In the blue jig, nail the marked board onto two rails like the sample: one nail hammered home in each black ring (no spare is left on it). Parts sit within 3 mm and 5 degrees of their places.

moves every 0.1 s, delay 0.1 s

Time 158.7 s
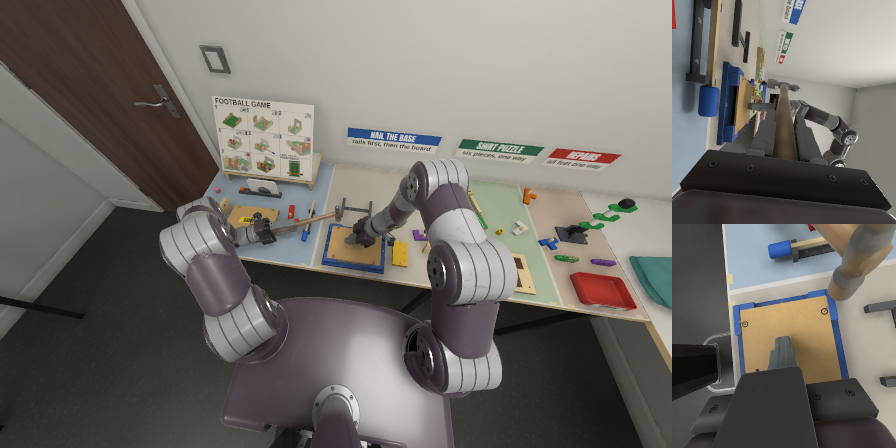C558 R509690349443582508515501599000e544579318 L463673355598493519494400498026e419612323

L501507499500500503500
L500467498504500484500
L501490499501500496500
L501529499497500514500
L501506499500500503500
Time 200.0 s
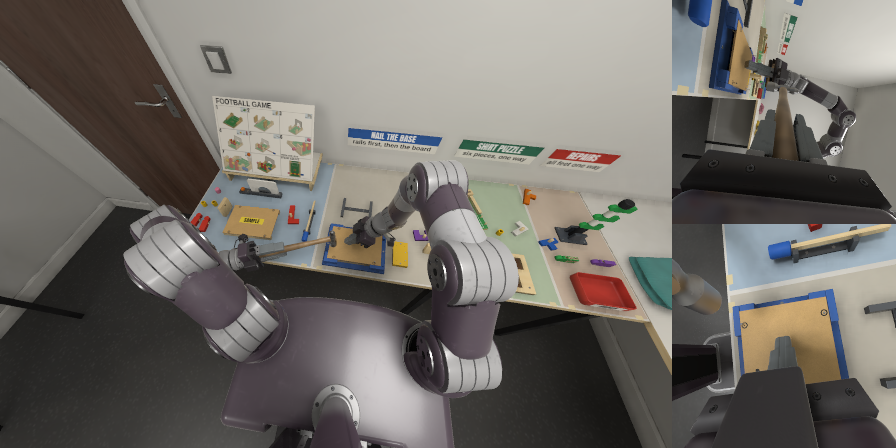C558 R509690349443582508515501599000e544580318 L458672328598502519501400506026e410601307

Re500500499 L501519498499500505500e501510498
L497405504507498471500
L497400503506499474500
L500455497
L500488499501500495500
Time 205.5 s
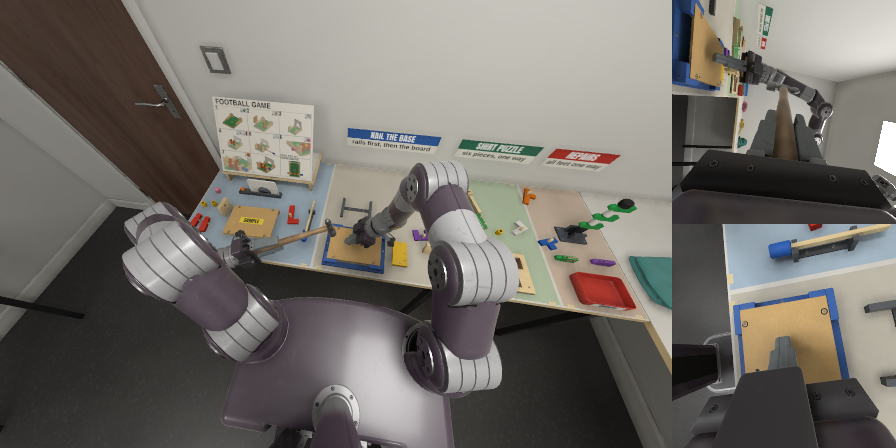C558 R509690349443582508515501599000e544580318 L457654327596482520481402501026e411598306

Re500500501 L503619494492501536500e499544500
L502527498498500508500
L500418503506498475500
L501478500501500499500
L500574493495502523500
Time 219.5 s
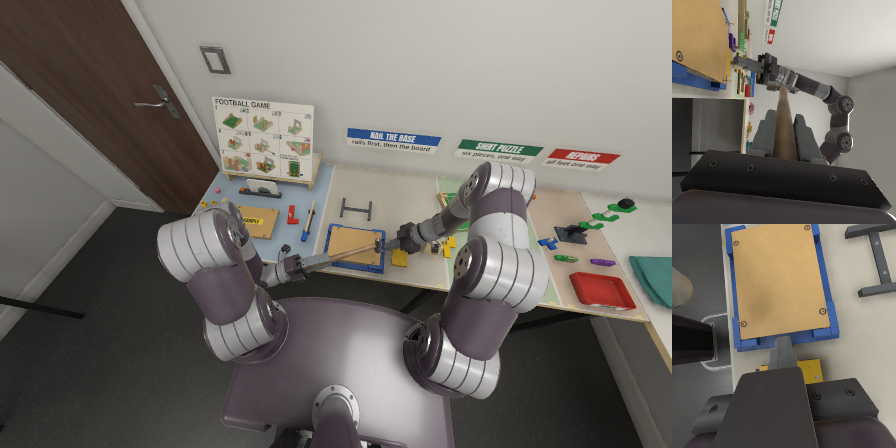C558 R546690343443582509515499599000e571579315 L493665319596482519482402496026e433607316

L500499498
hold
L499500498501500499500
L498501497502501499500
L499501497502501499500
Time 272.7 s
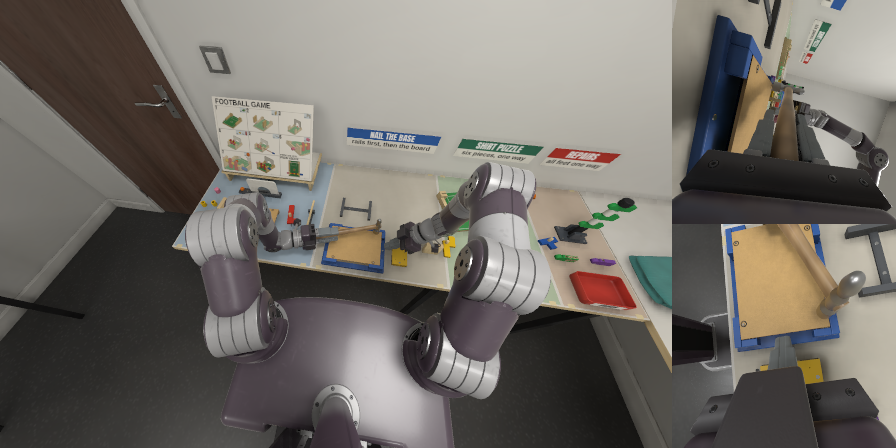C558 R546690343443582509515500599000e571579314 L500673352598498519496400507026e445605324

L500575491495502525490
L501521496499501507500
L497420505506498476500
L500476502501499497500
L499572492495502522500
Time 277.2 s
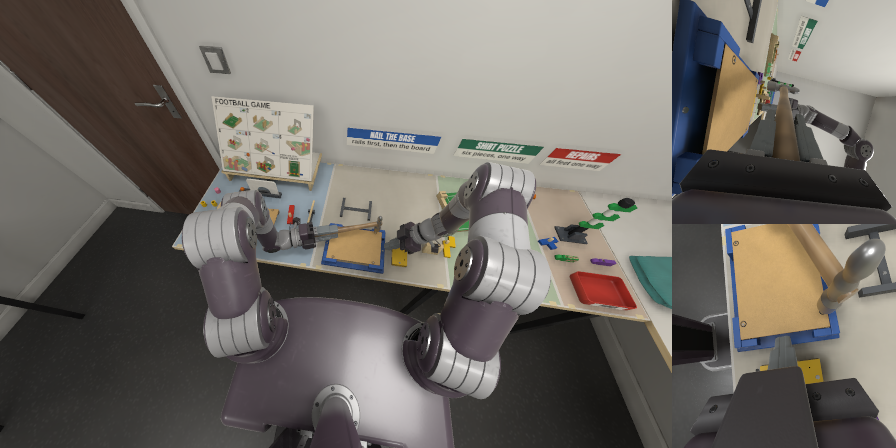C558 R546690343443582509515499599000e570579314 L499683351598506517505400506027e444611326

L501474502501499497500
L499574492495502523500
Re500501499 L500519498499500505500e500510498
L498420504506498476490
L501476501501499497490
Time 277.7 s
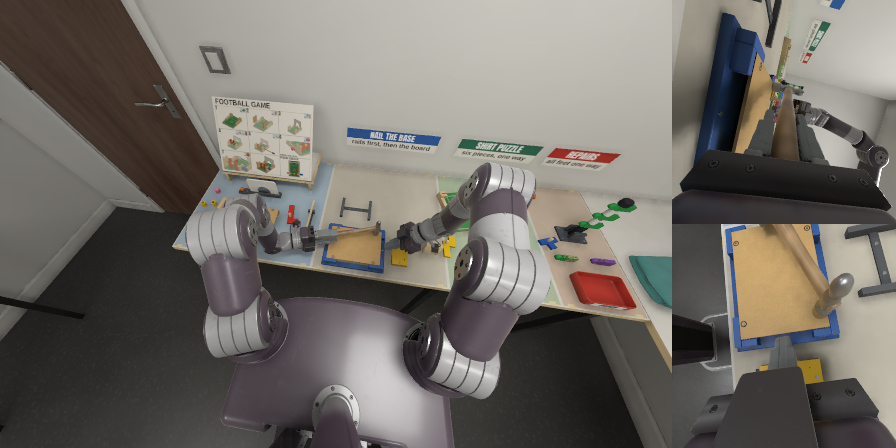C558 R546691343443582509515500599000e571580313 L500668351598491519490401504026e445606323

L499574493494501525490
L500519498498500506500
L498420503505498476500
L501476500501500498500
L499574492495502523500
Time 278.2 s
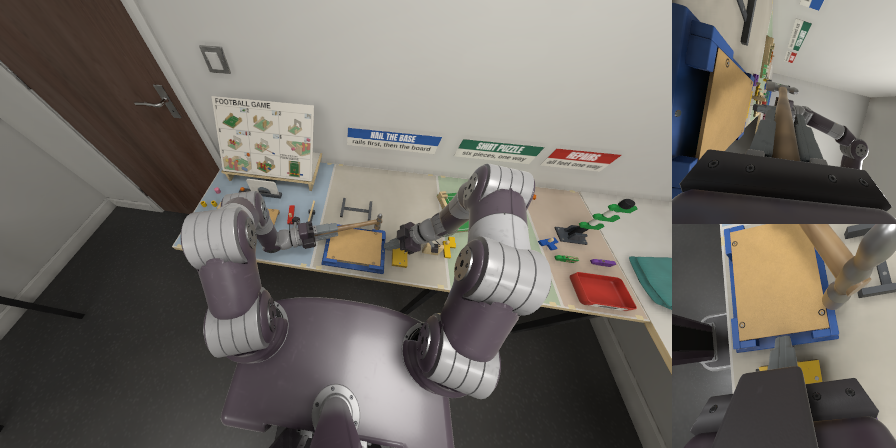C558 R546691343443582509515500599000e571580313 L499665351598491520490401504026e445605324

L500518498499500504500
L498420503505498475500
L501474502501499497500
L500574492495502523500
L500519498499500505500
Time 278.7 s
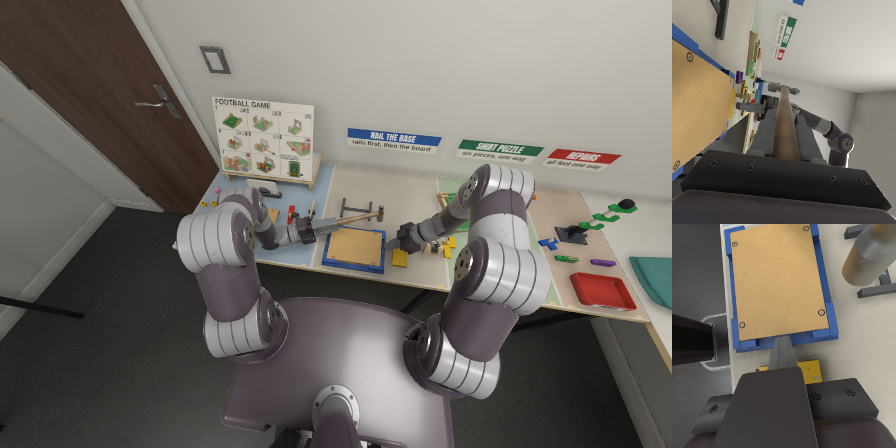C558 R545690343443582509515499599000e570580314 L500676351598502518501400506026e444610326

L496407503506498471490
L496400503506498472490
L497453498503499487490
hold
hold
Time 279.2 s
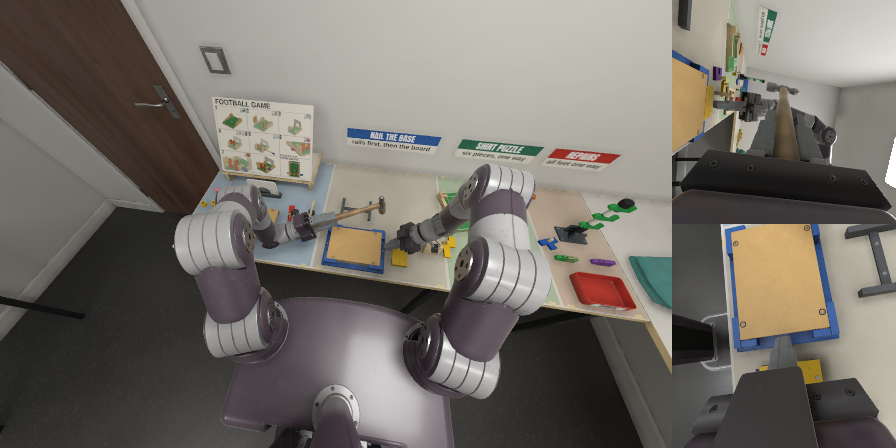C558 R545690343443582509515499599000e570579314 L498656352596480520479402501026e444601324

L499497499
hold
L500497498
hold
hold
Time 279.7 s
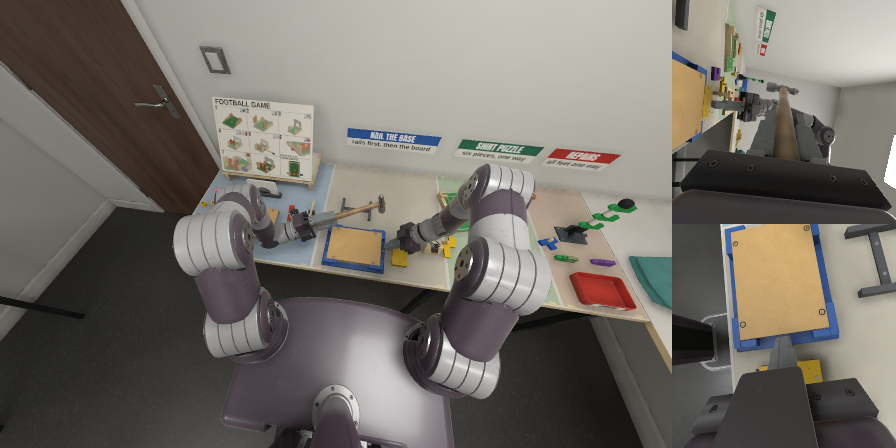C558 R546691343443582509515499599000e570579314 L498655352596480520479402501026e445601323

R503494492496507503500
R506488485492513506500
R507485482491515508500
R506486483491515508500
R505487485490515508500
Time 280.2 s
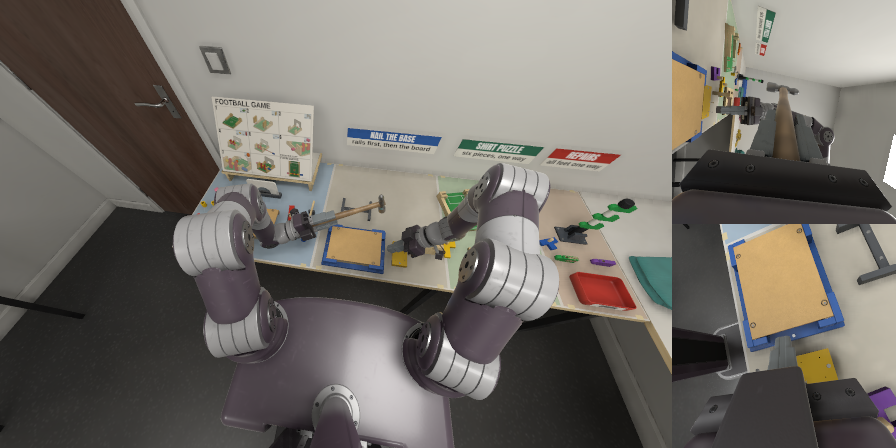C558 R548686338438578512532511594000e575576310 L498655352596480520479402501026e445601323

R505486486490515508500
R505486487490515508500
R504487488490514507500
R503488488489514508500
R503488489489515508500
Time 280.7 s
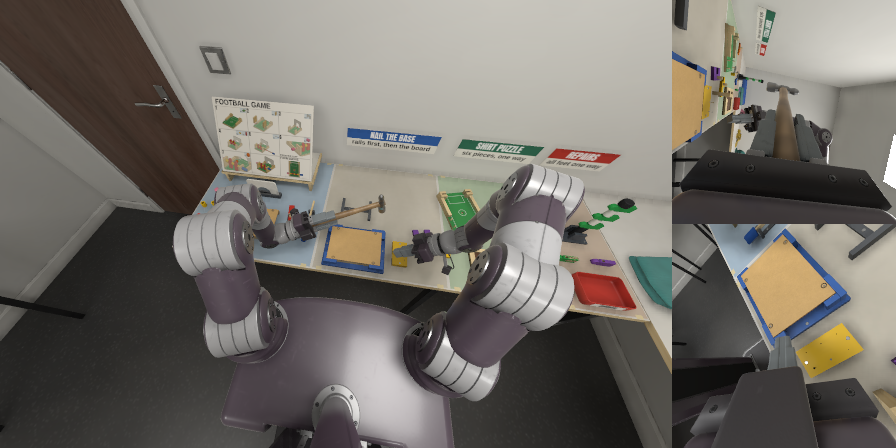C558 R551679331432571516553533578000e581572304 L498655352596480520479402501026e444601323

R503488490490515508500
R503488490490514508500 L501497498500501499500
R502489491490514508500 L504495498496505502500
R502489492489514508500 L508491497492510505500
R502489492489514509500 L510490497490512507500
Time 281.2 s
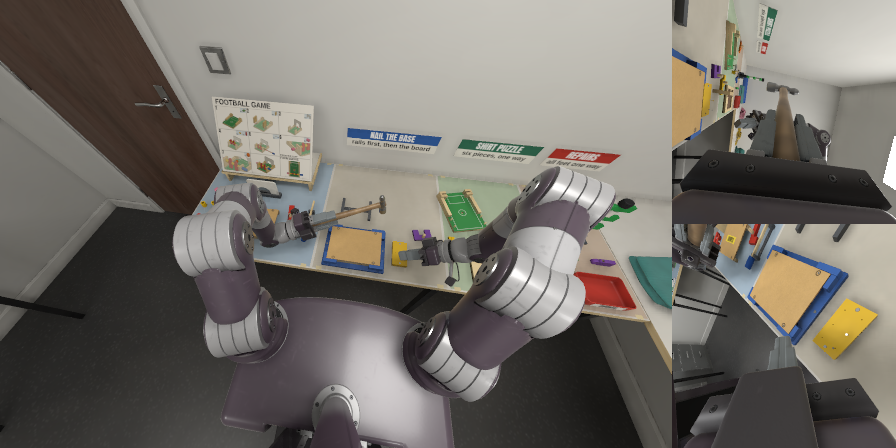C558 R552674326427564523565555553000e586570300 L499654351597484515483402507026e445597323

R502489493490514509500 L510489496490512507500
R501490494490514509500 L510487497490511507500
R501490494490514509500 L510488497490510508500
R501490495490514509500 L509488496490510509500
R500491496490513509500 L509490496491509510500
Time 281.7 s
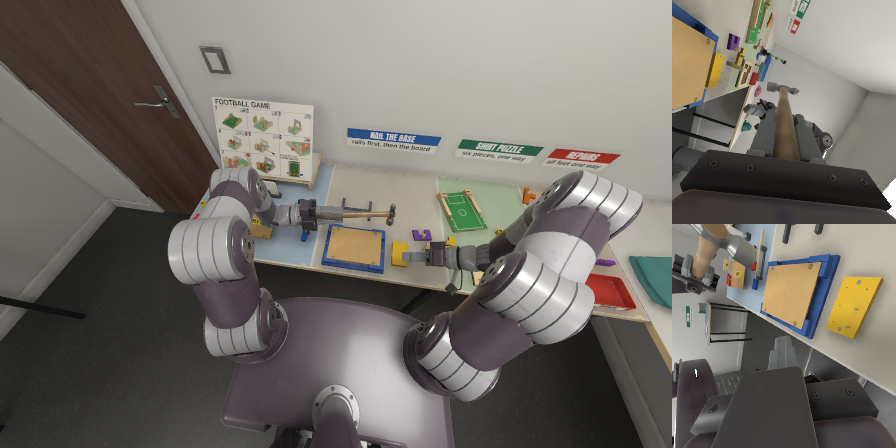C558 R553668323424557531564573523000e590568295 L505649350600503495504404527026e449585323

R500491496489513509500 L508490496491508511500
R500492496489514509510 L508490497491507512500
R500492497490514509508 L508490498492506512500
R499493498490514509523 L507491497493506513500
R499493499490513509500 L508490498493504513500
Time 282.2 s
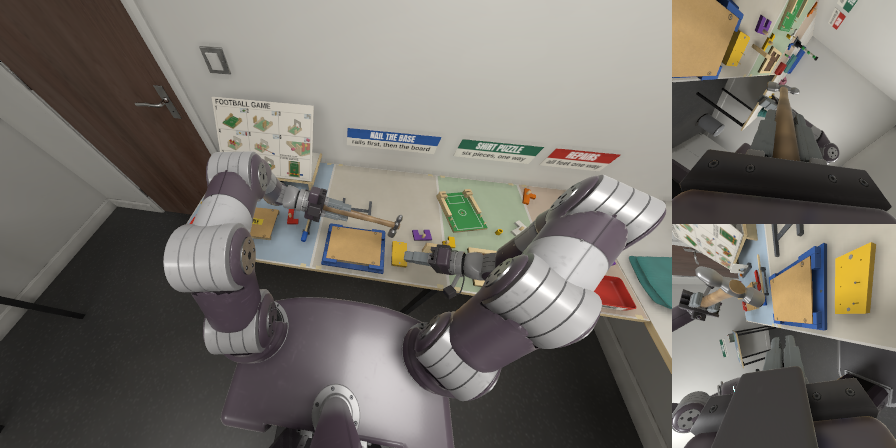C558 R553664322424551540553584493006e592567292 L509645349594525479532414539026e454574320

R498494499490513510524 L507491498494503514500
R498494500491514510500 L507493499495502515500
R498494501491514510504 L507493499496501515500
R498495501491513510500 L507493500497499515500
R497496502490513510500 L506495502498497516500
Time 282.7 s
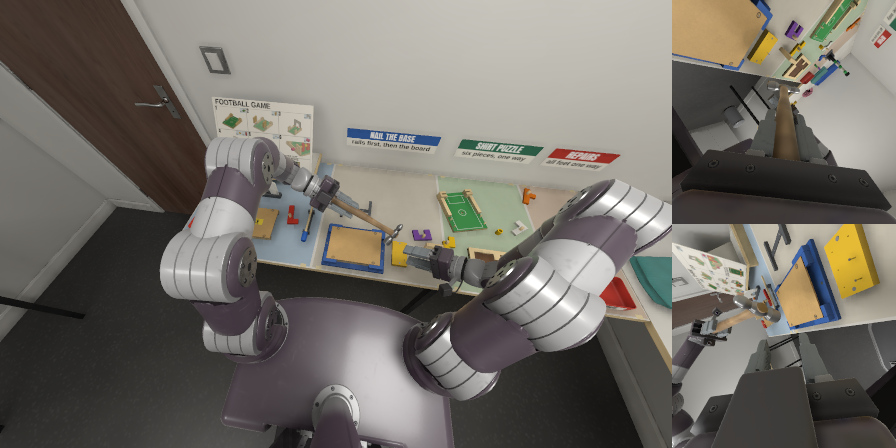C558 R552662322427545551530588464042e593567290 L514642348580553471560434544026e460564315

R497496503491513510500 L506496502499496516500
R496496503491514511500 L507495503501495515500
R496496503491514511500 L507495504503493514500
R496497504491514511500 L508495505504491513500
R496497505492514511500 L508496506506490512500
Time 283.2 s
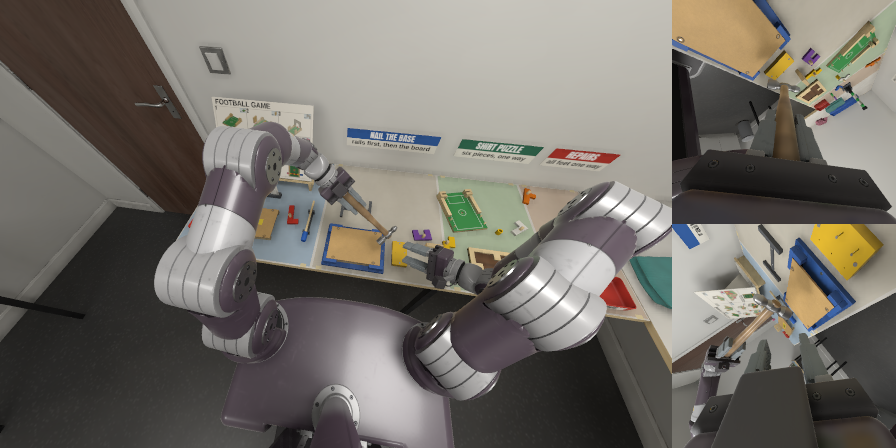C558 R551660324432542561504584446042e594568291 L517641350564574479572451549026e466556308

R495498505492513511500 L507495507507490510500
R495498506492513511500 L505495503504493505500
R494499506492514511500 L501497500501498501500
R494499507492514511500
R494500508492514512500 L497499500
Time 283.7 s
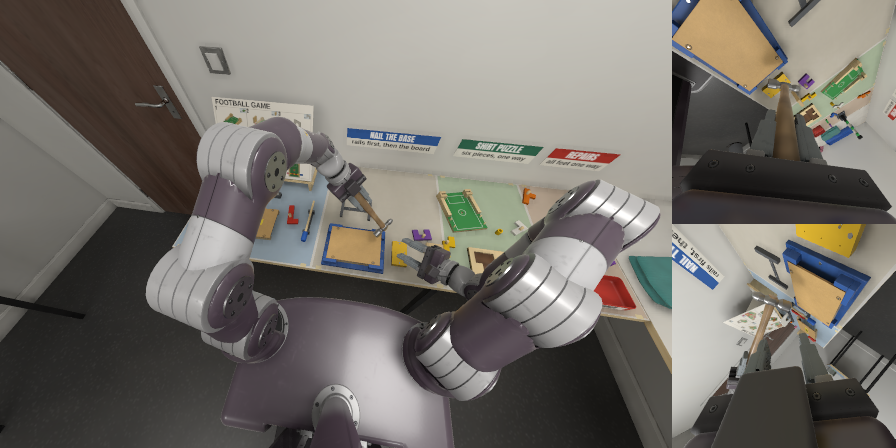C558 R549660328441539571472573437042e592571295 L520640353555583492573457554026e468553304

R493500508493514512500 L499498499500500498500
R493500509493514512500
R492500510493514511500
R491501511494514511500
R489502512494514512500
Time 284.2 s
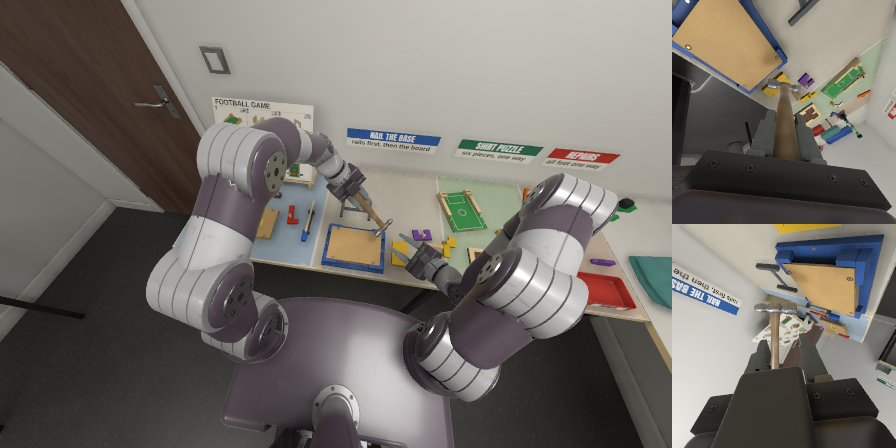C558 R545660333452537579442555439042e584574303 L520640353556583492572457554026e468553304

R490502511495513511500
R493500506497508507500
R497499501
hold
hold
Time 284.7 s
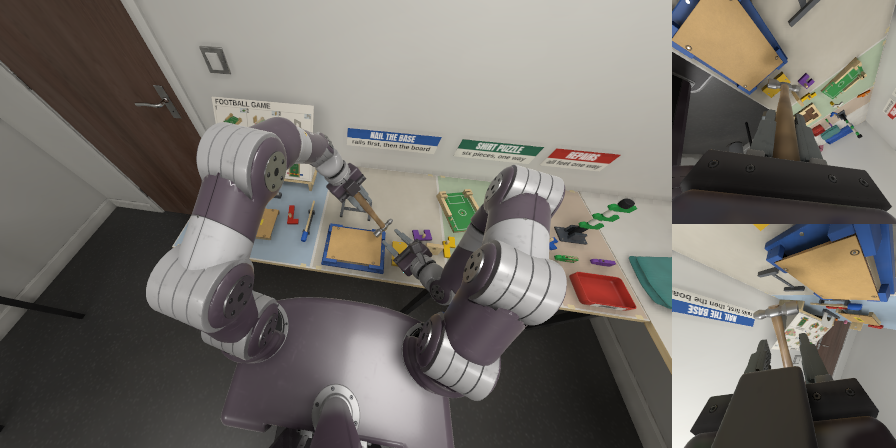C558 R542661337459536584427542446042e577576309 L520640353556583492572457554026e468553303

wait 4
R499499499
hold
hold
R492503519502499500500
R486508537504498500500
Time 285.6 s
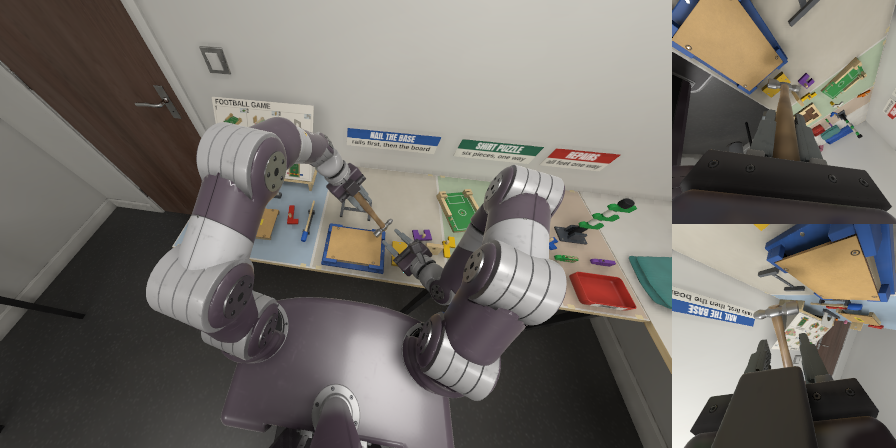C558 R541662340459535584427543446042e574577311 L520640353556583492572457554026e468553304

R484509539
R486508530
R489506521501500499500
R491504514
R495502508
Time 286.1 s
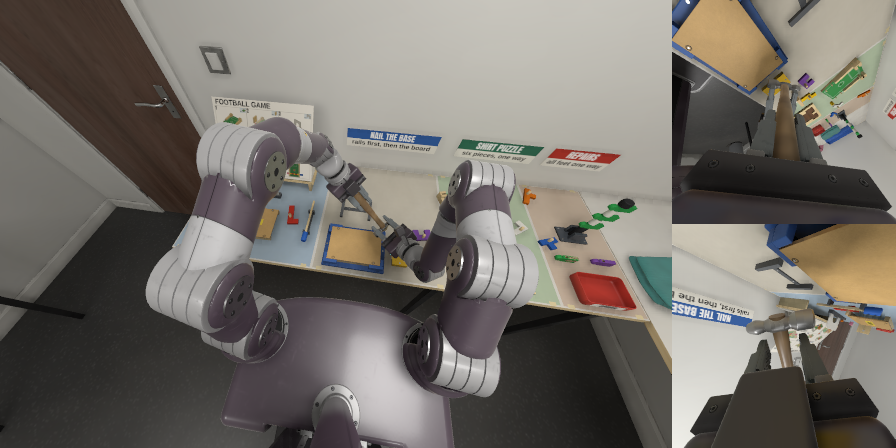C558 R535666355458533584429545447042e562580318 L520640352556583492572457554026e468553303

hold
hold
R500499499500500500479
hold
hold
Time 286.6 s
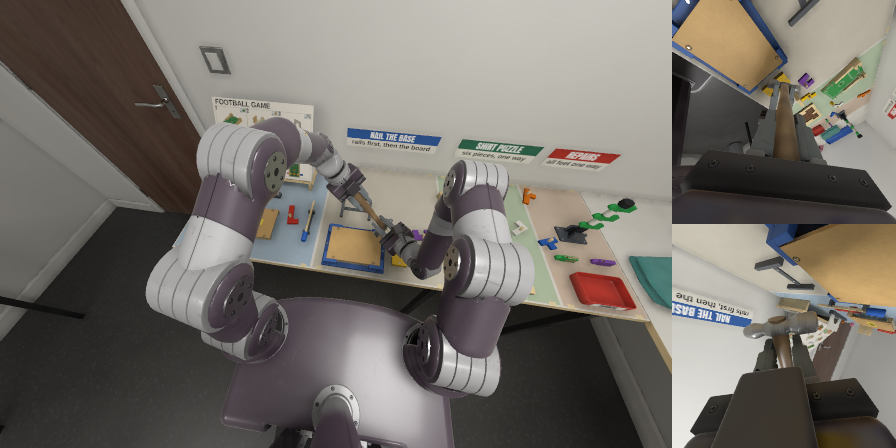C558 R535666356458533584428545447021e562580318 L520640353556583492572457554026e468553303

hold
R499499499500500500479
hold
hold
hold
L500499499500500500526
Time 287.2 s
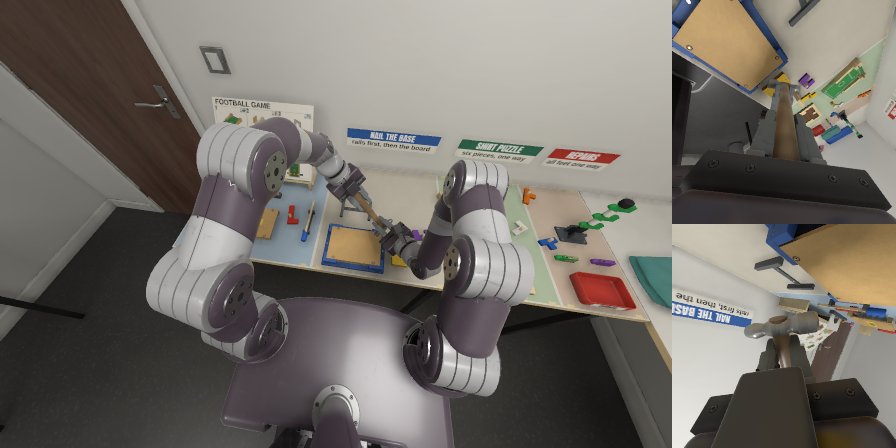C558 R534666356458533584428545447019e562580318 L520640353555583492572457554026e468553303

hold
hold
hold
L493491499
L483475501e489492491
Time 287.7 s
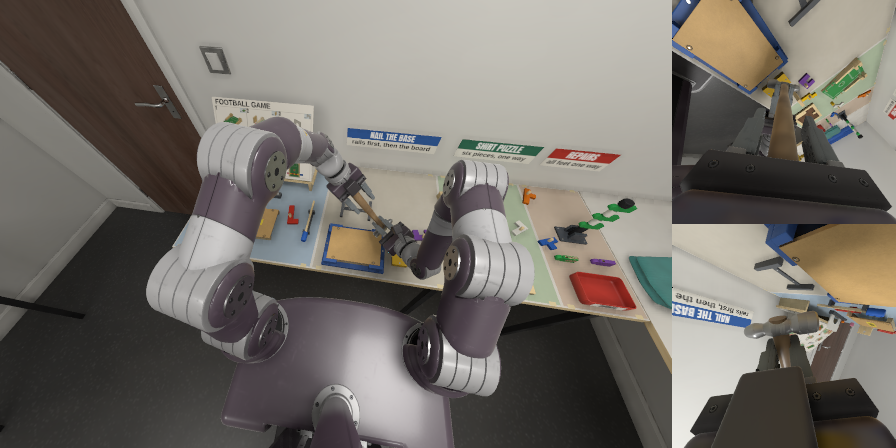C558 R534666356458533584429545446019e561580318 L518637353555583492572457554052e467552303

L475462502e486489486
L472458502
L472458503
L472459503
L478467502
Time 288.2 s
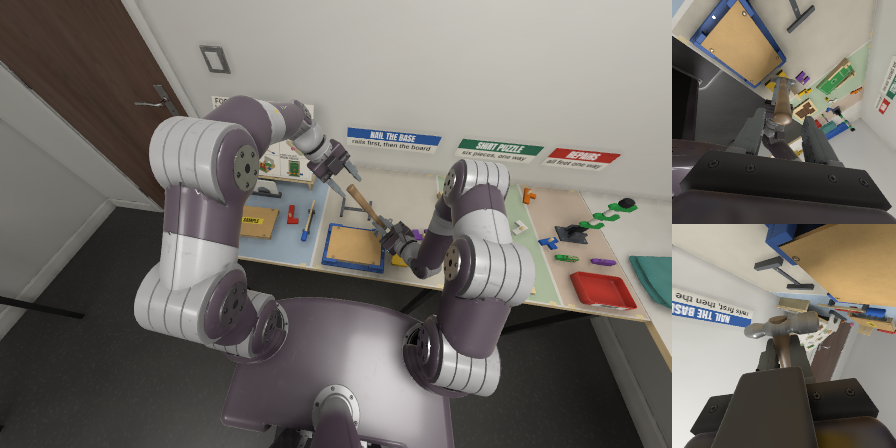C558 R534666356458533584429545447019e562580318 L505618355556583492572457554052e460545296

L489483500
R500499499
hold
hold
hold
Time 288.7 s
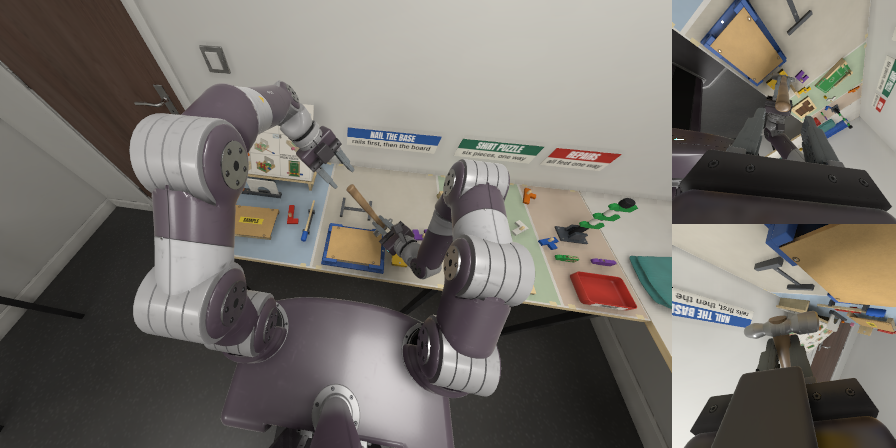C558 R534666356458533584429545447019e562580318 L503614355556583492572457554052e459544295

R507499501500500492500
R514499504500499484500
R518499505500498481500
R519499505499498481500
R520499505499498480500
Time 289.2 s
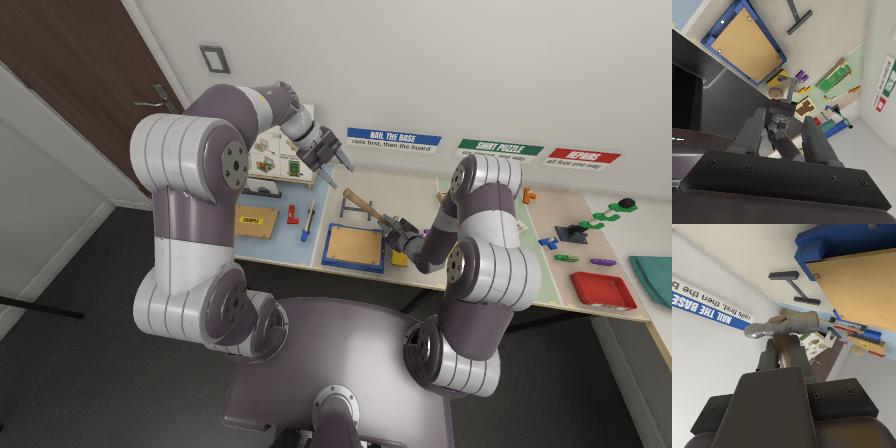C558 R541666359465544583444561444019e563573315 L503614355556583492572457554052e459544295

R519498504499498481500
R520498503498497481500
R521499503497497481500
R522498503496497481500
R522498502496497482500
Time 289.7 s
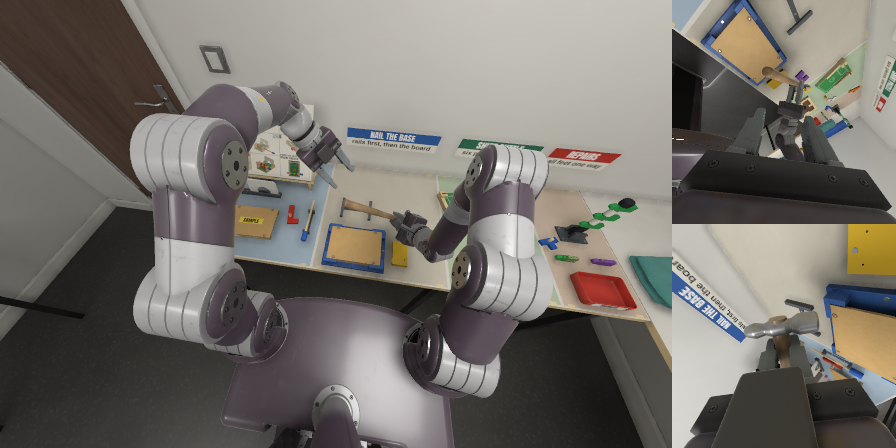C558 R554666361480559578474574438019e564565310 L503614355556583492572457554052e459544295

R522498501495496482500
R523498501495496482500
R524498501494496482500
R524499500494495483500
R525498500493495483500
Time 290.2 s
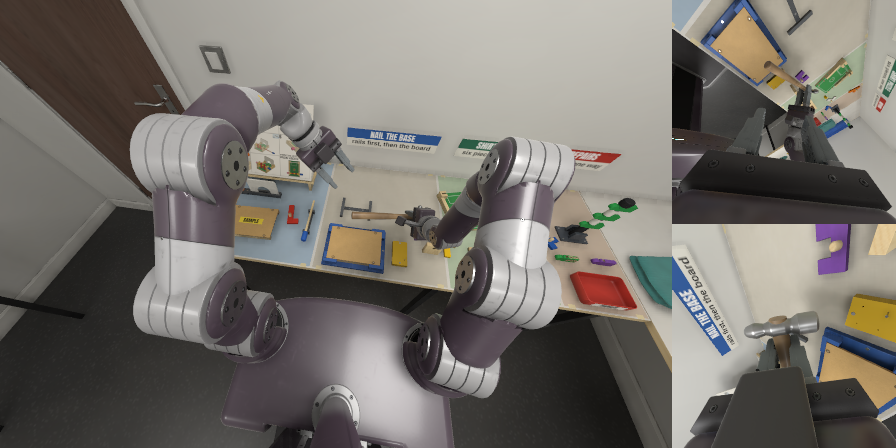C558 R565666361493570571501571430019e565559305 L503614355556583492572457554052e459544295

R525499498492495483500
R525499498491494484500
R526499497490493485500
R525499496489493486500
R526499495489492486500
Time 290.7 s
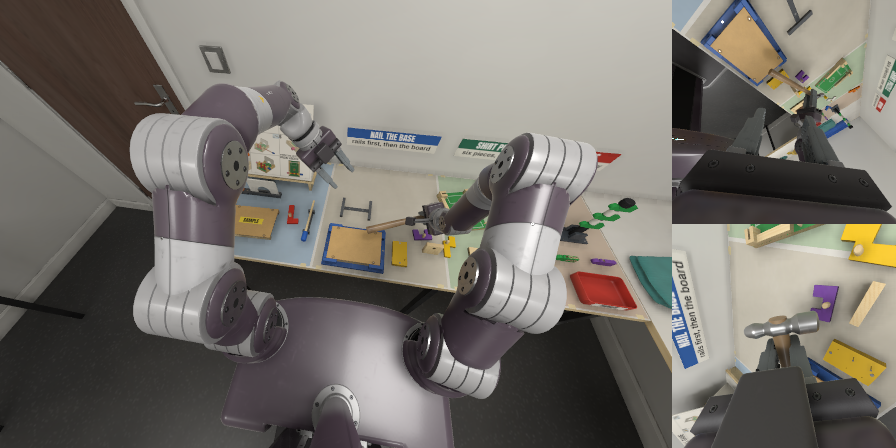C558 R579667360506581558529554421019e566556302 L503614355556583492572457554052e459544295

R525499494488492487500
R525499493487491488500
R524499493487491490500
R523500493487491491500
R519499494489492493500
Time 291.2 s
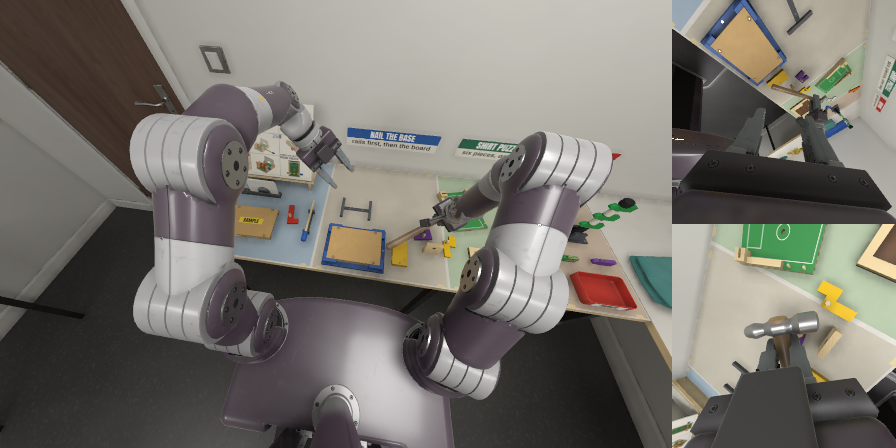C558 R591667357515591540551527418019e569555302 L503614355556583492572457554052e459544295

R514499494492493496500
R512499495493494498500
R512500494492494498500
R514500493490491498500
R516500491488488498500
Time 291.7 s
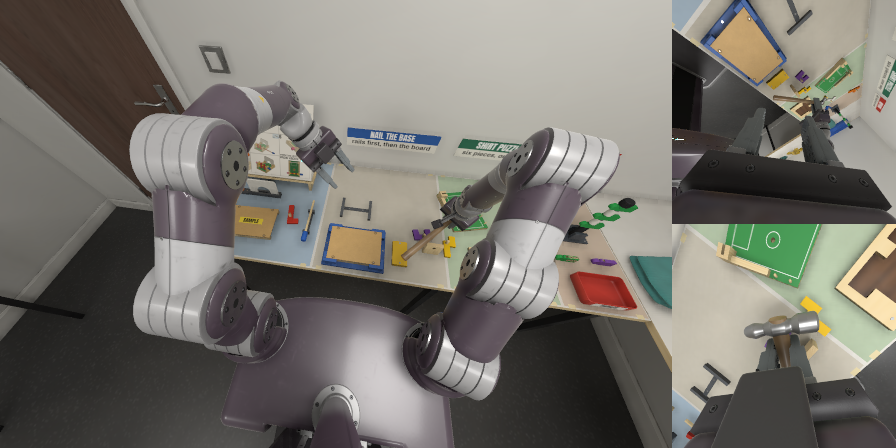C558 R598668354515595526563511423019e573556304 L503614355556583492572457554052e459544295

R517500490488486500500
R516501489488486501500
R515501490488486503500 L499499499
R513501490489485504500
R510501490490484505500
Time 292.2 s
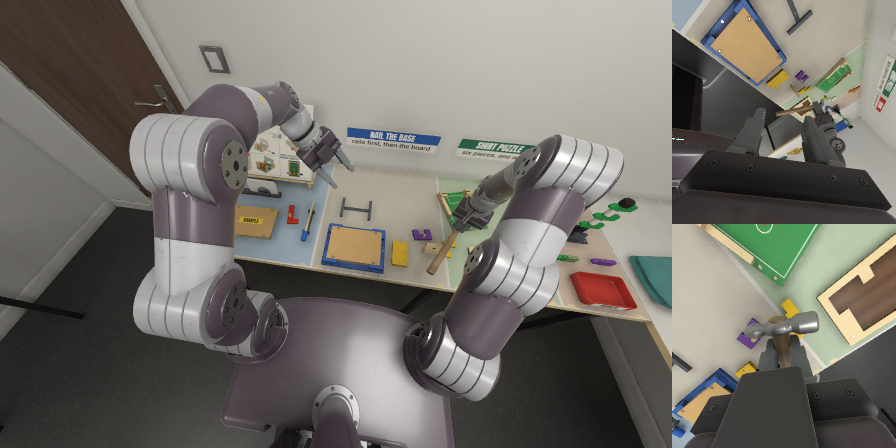C558 R606669349506599508581500441019e579560305 L502614355556583492572457554052e459544295

R509500491491485506500
R505499494495490504500
R502499497
R499499498500500500500
R499498499
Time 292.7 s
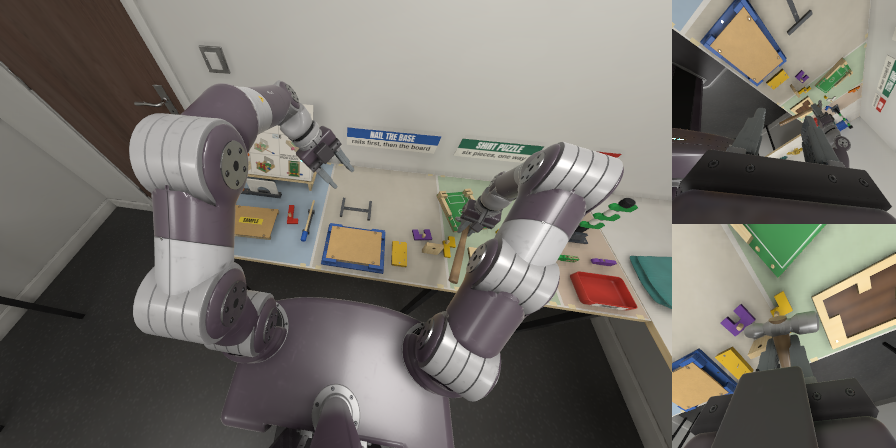C558 R609670347500600500589501454019e583563306 L502614355555583492572457554052e459544295

hold
hold
hold
B506498505
B517494516
B530489528
